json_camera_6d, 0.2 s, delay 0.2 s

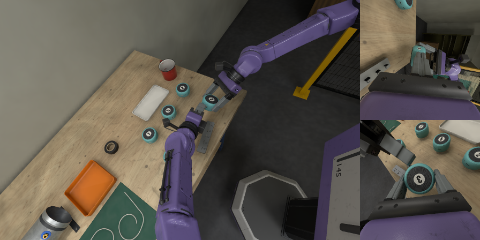R 127 -73 682, -58 66 47, -36 -73 59, 70. L 84 -50 651, 40 -63 66, 16 -66 -73, 0. Camera 691, -18 -45 -88
{"right": {"position": [0.127, -0.073, 0.682], "rotation": [-0.729, -0.175, -0.661, -0.356, -0.729, 0.585], "gripper": 0.070}, "left": {"position": [0.084, -0.050, 0.651], "rotation": [-0.901, -0.400, 0.167, 0.160, -0.664, -0.730], "gripper": 0.000}}

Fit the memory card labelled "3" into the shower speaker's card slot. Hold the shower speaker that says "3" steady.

{"right": {"position": [0.126, -0.073, 0.682], "rotation": [-0.728, -0.177, -0.662, -0.356, -0.729, 0.585], "gripper": 0.059}, "left": {"position": [0.094, -0.054, 0.657], "rotation": [-0.901, -0.400, 0.168, 0.160, -0.665, -0.730], "gripper": 0.000}}
